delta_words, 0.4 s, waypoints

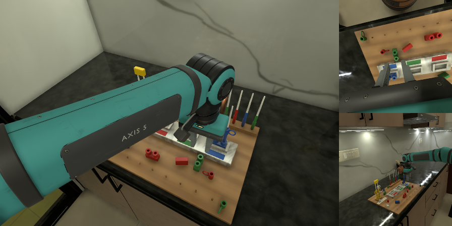R 59 458 309, 0 100 0, -89 0 45, 31. Camera 587, -4 72 69, 100 6 0

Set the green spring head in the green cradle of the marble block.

R left 1 down 90 tipaway 0
